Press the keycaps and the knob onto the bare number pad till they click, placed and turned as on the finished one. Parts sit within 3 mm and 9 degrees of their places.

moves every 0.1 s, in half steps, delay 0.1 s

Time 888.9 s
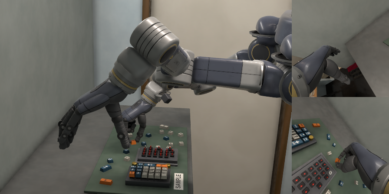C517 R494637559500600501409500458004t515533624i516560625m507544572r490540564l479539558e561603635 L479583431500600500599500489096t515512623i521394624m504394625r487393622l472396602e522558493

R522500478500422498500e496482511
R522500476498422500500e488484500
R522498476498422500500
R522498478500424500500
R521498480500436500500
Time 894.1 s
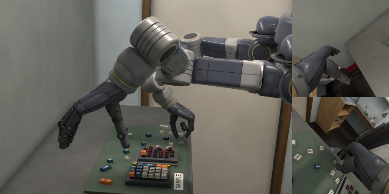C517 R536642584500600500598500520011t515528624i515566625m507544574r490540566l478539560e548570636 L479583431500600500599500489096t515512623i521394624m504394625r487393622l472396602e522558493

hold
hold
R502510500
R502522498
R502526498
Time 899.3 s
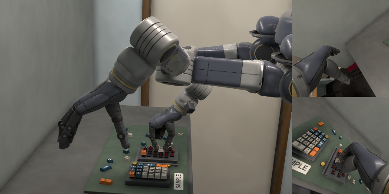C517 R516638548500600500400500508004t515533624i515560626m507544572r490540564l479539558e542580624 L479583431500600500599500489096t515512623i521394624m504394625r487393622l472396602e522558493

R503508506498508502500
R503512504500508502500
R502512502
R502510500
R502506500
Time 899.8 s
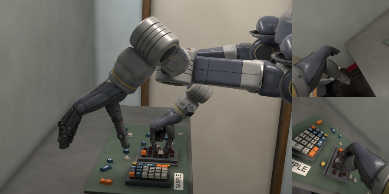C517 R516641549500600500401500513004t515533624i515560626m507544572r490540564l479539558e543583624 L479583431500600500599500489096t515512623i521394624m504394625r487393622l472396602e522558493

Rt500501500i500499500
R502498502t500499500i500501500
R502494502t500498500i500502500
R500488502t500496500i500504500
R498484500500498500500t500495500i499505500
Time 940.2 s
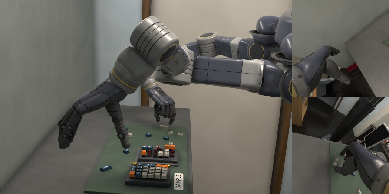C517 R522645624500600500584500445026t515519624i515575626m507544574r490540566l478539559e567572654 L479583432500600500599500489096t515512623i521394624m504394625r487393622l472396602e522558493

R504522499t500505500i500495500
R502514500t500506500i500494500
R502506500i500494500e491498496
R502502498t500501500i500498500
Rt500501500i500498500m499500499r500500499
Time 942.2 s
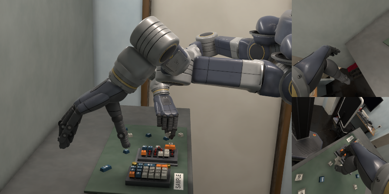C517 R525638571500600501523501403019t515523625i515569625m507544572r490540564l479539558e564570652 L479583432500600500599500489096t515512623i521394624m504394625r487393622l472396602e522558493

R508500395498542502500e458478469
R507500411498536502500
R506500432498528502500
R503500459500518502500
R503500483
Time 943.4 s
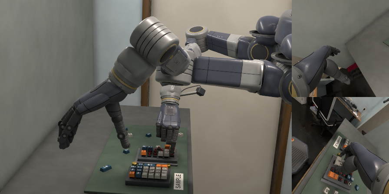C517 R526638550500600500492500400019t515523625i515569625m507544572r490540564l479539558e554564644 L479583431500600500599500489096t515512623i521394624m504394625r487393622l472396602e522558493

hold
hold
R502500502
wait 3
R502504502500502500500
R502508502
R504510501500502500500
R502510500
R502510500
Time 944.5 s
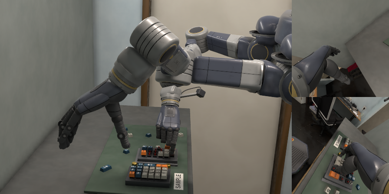C517 R526640550500600500491500400019t515523625i515569625m507544572r490540564l479539558e554565644 L479583431500600500599500489096t515512623i521394624m504394625r487393622l472396602e522558493

hold
Rt500501500i500499500
Rt500499500i500501500
R502496502t500498500i500502500
R502490502t500496500i500503500e498492500
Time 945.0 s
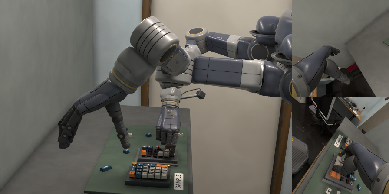C517 R526641550500600500491500400020t515522625i515570625m507544572r490540564l479539558e554565644 L479583431500600500599500489096t515512623i521394624m504394625r487393622l472396602e522558493

R500484502500502500500i500503500
R497480509500506500500t500506500i500496500m500500502r500500502l500500502
R484482525500516502500
R469486544500528502500l500500501
R453492567500540500500e533478527
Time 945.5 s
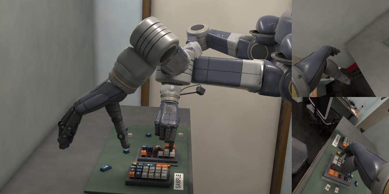C517 R523637554499600500482500402016t515525625i515569625m507544574r490540566l479539560e558560647 L479583431500600500599500489096t515512623i521394624m504394625r487393622l472396602e522558493

R442496584500550500500t500502500i500498500m500500499r500500499l500500499e537472528
R437498589500554500500m499500500r499500500e537470526
R435498589500554500500t500502499m500500499r500500499e527470515
R435500589500556500500t500501500m500500501r500500501l500500501e520468509
R435498589500556502500m500500501e513464502
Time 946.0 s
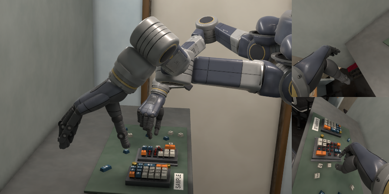C517 R506636576500600500439500421012t515528624i515566625m506544573r490540565l479539559e566552652 L479583432500600500599500489096t515512623i521394624m504394625r487393622l472396602e522558493

R437500589500554502500
R440502584500552500500e502492500
R450508572500546500500e498502498
R461514554500534502500e491506496
R477518532502520502500
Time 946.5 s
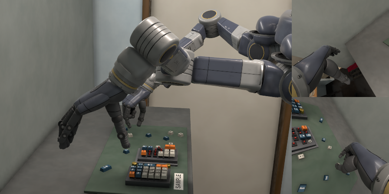C517 R490638598500600500409500458012t515528625i515566625m506544574r490540566l478539560e567549652 L479583432500600500599500489096t515512623i521394624m504394625r487393622l472396602e522558493

R492518514502510500500
R500516502
R502512500
hold
hold
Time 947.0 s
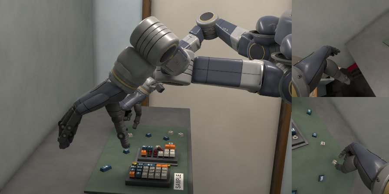C517 R487642602500600500407500464012t515528625i515566625m506544574r490540566l478539560e566551652 L479583432500600500599500489096t515512623i521394624m504394625r487393622l472396602e522558493

hold
hold
hold
R504498497
hold
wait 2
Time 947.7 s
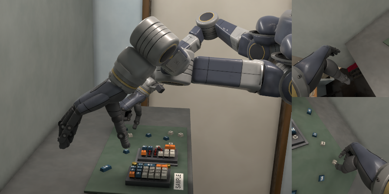C517 R488642601500600501407500464012t515528625i515566625m506544574r490540566l478539560e566550652 L479583432500600500599500489096t515512623i521394624m504394625r487393622l472396602e522558493

R504510497
R506522497498502500500
R504526497
R502524500t500505500i500496500e489512494
R502516500t500506500i500495500e491504494
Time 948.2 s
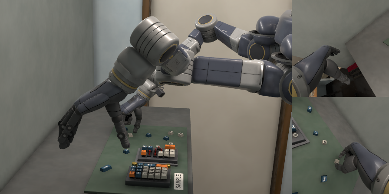C517 R488648601500600499406500465011t515529625i515566625m506544574r490540566l478539560e564553651 L479583432500600500599500489096t515512623i521394624m504394625r487393622l472396602e522558493

R502506500t500506500e496508499
Ri500495500e498506500
Rt500502499i500498499r500500499l501500499
Rt500502499m500500499r500500498
R502496498t500504499i500498499m500500498l500500498
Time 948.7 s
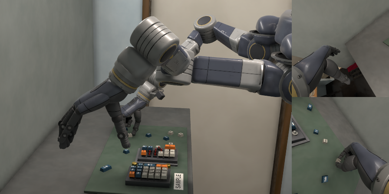C517 R488648601500600500406500465004t515534625i515561625m506544574r490540566l479539559e564554651 L479583432500600500599500489096t515512623i521394624m504394625r487393622l472396602e522558493

R503486495500498500500i500498500
R506474491500494500500
R516462475500484500500
R524454455500472500500t500502499r500501499
R532460431500458500500
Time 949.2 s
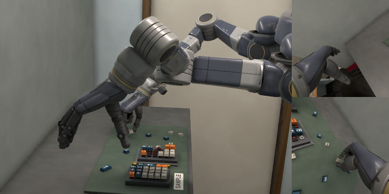C517 R490641595500600500411500454003t515535625i515562626m506544572r490540564l478539558e566551652 L479583432500600500599500489096t515512623i521394624m504394625r487393622l472396602e522558493

R538470416500448500500e494520499
R541484409500444500500
R543494409500444500500
R543498409500444500500
R543500409500442500500e463542474
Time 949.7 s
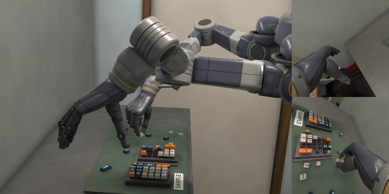C517 R501637571500600500445500416003t515534624i515561626m506544572r490541564l478539558e561560650 L479583432500600500599500489096t515512623i521394624m504394625r487393622l472396602e522558493

R543500411500444500500
R541500413500446500500
R536502427500454500500
R527502444500466500500e470520467
R517502469498480500500e479510475
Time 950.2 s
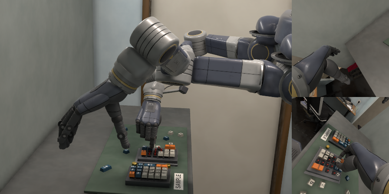C517 R511637550500600500488500401003t515534624i515561626m506544572r490541564l478539558e551568640 L479583431500600500599500489096t515512623i521394624m504394625r487393622l472396602e522558493

R508502488498490500500e492510489
R504502499
R502502500
hold
hold
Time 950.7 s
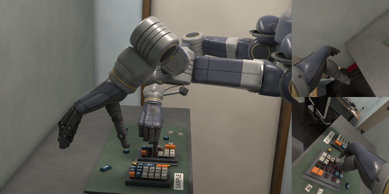C517 R511638548500600500492500400003t515534624i515561626m506544572r490541564l478539558e550569639 L479583431500600500599500489096t515512623i521394624m504394625r487393622l472396602e522558493

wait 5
R503500504
hold
hold
hold
R504502501
R504508501
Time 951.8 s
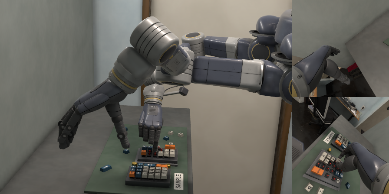C517 R511638549500600500492500400003t515534624i515561626m506544572r490541564l478539558e550569639 L479583431500600500599500489096t515512623i521394624m504394625r487393622l472396602e522558493

R504512501
R502512502
R502510502
R502506502502500502500
Rt500501500i500499500
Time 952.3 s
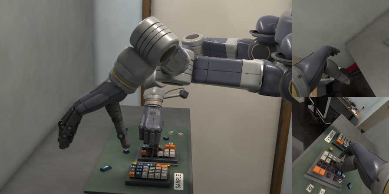C517 R512641549500600500492500400003t515534624i515561626m506544572r490541564l478539558e550571639 L479583431500600500599500489096t515512623i521394624m504394625r487393622l472396602e522558493

R502498500500500500500t500499500i500501500
R502494500t500497500i500502500
R500488502500502500500t500496500i500504500
R491482508500508500500t500496500i499505500
R480480514500518500500t500496500i499503500m500500501r500500501l500500501
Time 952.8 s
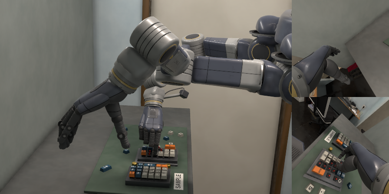C517 R511640549500600500491500400007t515531624i515564626m506544572r490541564l478539558e551569639 L479583431500600500599500489096t515512623i521394624m504394625r487393622l472396602e522558493

R458482528500534500500i500501500r500500502e506472509
R440486539500548502500m500500502e506466509
R427494546500556502500l501500501e503468504
R423500548498560500500e500466498
R434508542498552500500e494470491
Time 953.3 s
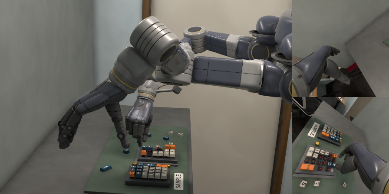C517 R496637559500600500453500412011t514528624i515566626m506544574r490541565l479539559e552561641 L479582431500600500599500489096t515512623i521394624m504394625r487393622l472396602e522558493

R449514532500540502500
R471516517500524502500
R491520508500510500500
R499516504502504500500
R502512502
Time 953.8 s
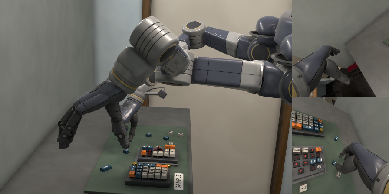C517 R486641564500600500431500427011t514528624i515566626m506544574r490541566l479539559e550559639 L479583431500600500599500489096t515512623i521394624m504394625r487393622l472396602e522558493

hold
hold
R502498500
hold
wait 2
R502510500
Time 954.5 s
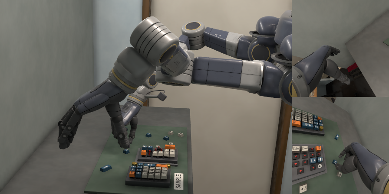C517 R486642565500600501431500428011t514528624i515566626m506544574r490541566l479539559e550559638 L479583431500600500599500489096t515512623i521394624m504394625r487393622l472396602e522558493

R502522500498502500500
R502526500
R504524501t500504500i500495500
R502516502i500494500
Rt500504500i500493500
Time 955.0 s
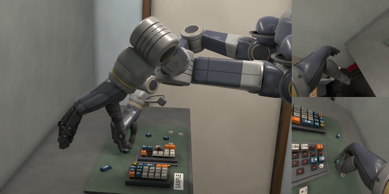C517 R486648565500600500430500428009t515530624i515564626m506544574r490541566l479539559e549563638 L479583431500600500599500489096t515512623i521394624m504394625r487393622l472396602e522558493

R502500500t500504500
Rt501501500i501497499
Rm500500499r500500499l500500499
R504496499m500500498
R504486499500502500500e497486496
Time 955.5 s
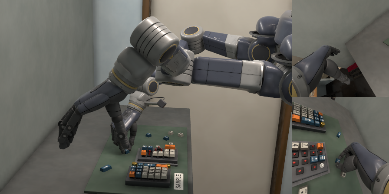C517 R486648565500600500430500428005t515532625i516559625m506544574r490541565l479539559e549563638 L479583431500600500599500489096t515512623i521394624m504394625r487393622l472396602e522558493

R508476501500506500500r500500499e497468494
R518464501500518502500l500500499e498438488
R530458499500530500500e504426489
R538464497500538498500e508452497
R542476497500544498500m500500499e511502514
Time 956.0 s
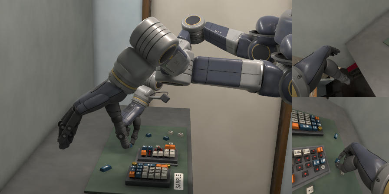C517 R490640564500600500420500440005t515532625i516559625m506544572r490541564l479539558e550549636 L479583431500600500599500489096t515512623i521394624m504394625r487393622l472396602e522558493

R538482499500546500500e510526521
R542488499500552500500
R552494497500562500500t500502499
R552498495500562502500
R544500498500552502500e477522476
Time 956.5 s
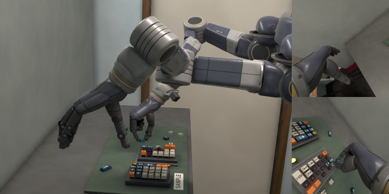C517 R503637564500600500401500486005t515532624i516559625m506544572r490541564l479539558e549557638 L479583432500600500599500489096t515512623i521394624m504394625r487393622l472396602e522558493

R530504499500534500500e482512479
R516506499500516498500e489506486
R508504501500506498500
R504502501
hold
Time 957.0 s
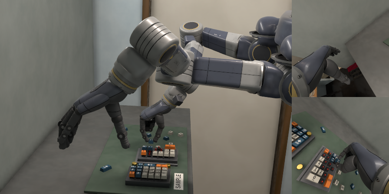C517 R508638563500600499400500508005t515532624i516559625m506544572r490541564l479539558e547559635 L479583431500600500599500489096t515512623i521394624m504394625r487393622l472396602e522558493

hold
hold
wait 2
R500504502
R501508504502502500500
R501512504
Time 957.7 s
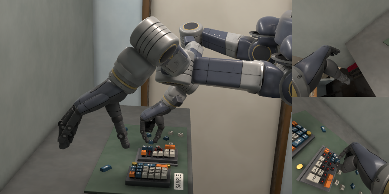C517 R508639564500600500400500508005t515532624i516559625m506544572r490541564l479539558e547559634 L479583431500600500599500489096t515512623i521394624m504394625r487393622l472396602e522558493

R502512502
R502510500
R502506500t500501500i500499500
hold
R502498502t500499500i500501500
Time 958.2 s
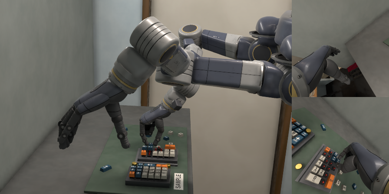C517 R508641564500600500400500509005t515532624i516560626m506544572r490541564l479539558e546561634 L479583431500600500599500489096t515512623i521394624m504394625r487393622l472396602e522558493

R502494502t500498500i500502500
R502490502t500496500i500504500
R502486500
R502484502t500498500i499504500m500500501r500500501l500500501
R508486513500504500500i499503500m500500502
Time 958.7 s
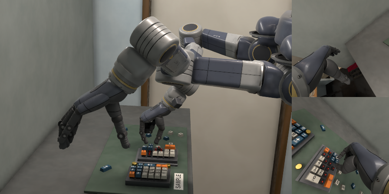C517 R508639564500600500400500509011t515528624i516563626m506544572r490541564l479539558e547560634 L479583431500600500599500489096t515512623i521394624m504394625r487393622l472396602e522558493

R516490532500510500500r500500502e516490522
R527494560500518500500l500500501e529486535
R538498585500526500500m500500501e543488549
R544500600498532500500e560492560
R548500609500534500500e570492561
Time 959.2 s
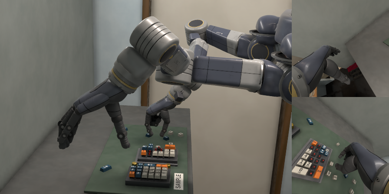C517 R515638581500600500404500528012t515528624i515565626m507544574r490541566l478539559e557557646 L479583431500600500599500489096t515512623i521394624m504394625r487393622l472396602e522558493

R548500611500536500500e578488559
R546502608500534500500e580488551
R541508590502528500500e568490541
R530512568502522500500
R519514539500514500500
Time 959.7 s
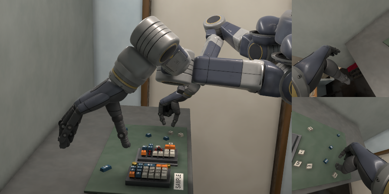C517 R526639607500600500416500554012t515528624i515566626m507544574r490541566l478539559e576554659 L479582432500600500599500489096t515512623i521394624m504394625r487393622l472396602e522558493

R509516517500506500500
R503514504
R500508500
R502504500
hold
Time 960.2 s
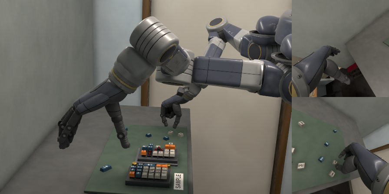C517 R527642610500600500417500556012t515528624i515566626m507544574r490541566l478539559e578557660 L479583432500600500599500489096t515512623i521394624m504394625r487393622l472396602e522558493

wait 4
R500498498
hold
hold
hold
R504512497500502500500
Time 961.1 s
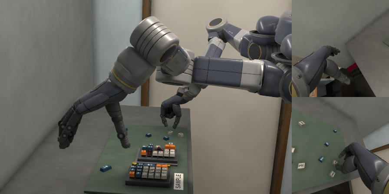C517 R527642610500600500417500556012t515528624i515566626m507544574r490541566l478539559e578557659 L479583432500600500599500489096t515512623i521394624m504394625r487393622l472396602e522558493

R506524497
R504526497500502500500e487518496
R502522500t500504500i500495500e489514496
R502514500e493510497
R502508500t500504500i500494500
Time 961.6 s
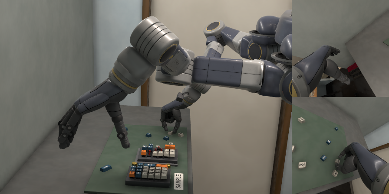C517 R527648609500600500418500557009t515529624i515564626m507544574r490541566l478539559e575561659 L479583432500600500599500489096t515512623i521394624m504394625r487393622l472396602e522558493

Rt500504500i500496500
hold
R502498500t500501500i501497499
R502496500t500499500m500500499r500500499l501500499
R502488498m500500498
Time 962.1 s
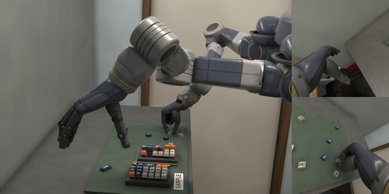C517 R527648609500600500418500557005t515532625i516559626m507544574r490541566l478539559e575561659 L479583432500600500599500489096t515512623i521394624m504394625r487393622l472396602e522558493

R500476490500498500500t500501499r500500498
R495464472500492500500t501503499i500499500
R487458451500486500500e466478480
R481462428500480500500e445482467
R478470410500476500500l500501499e433496457
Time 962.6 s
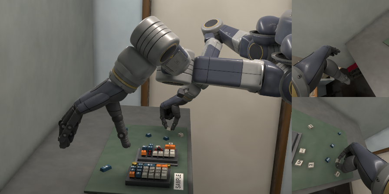C517 R524640599500600500413500549005t516532624i516559626m507544572r490541564l479539558e569557655 L479582432500600500599500489096t515512623i521394624m504394625r487393622l472396602e522558493

R475484403500474500500e428508448
R475494403500474500500e428514440
R476500403500474500500e435518441
R477500405500474502500e440514438
R475500407500474502500e446508437
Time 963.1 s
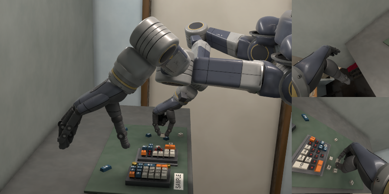C517 R517638572500600501403500526005t516532624i516559626m507544572r490541564l479540557e550560639 L479583431500600500599500489096t515512623i521394624m504394625r487393622l472396602e522558493

R476498409498474500500e457512439
R480500422498478500500e467508449
R485500442500484500500
R492500465
R500502486498496500500
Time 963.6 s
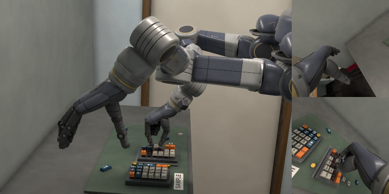C517 R512638554500600501400500509005t516532624i516559626m507544572r490541564l479540557e541562626 L479583431500600500599500489096t515512623i521394624m504394625r487393622l472396602e522557493

R502500498
hold
hold
hold
hold
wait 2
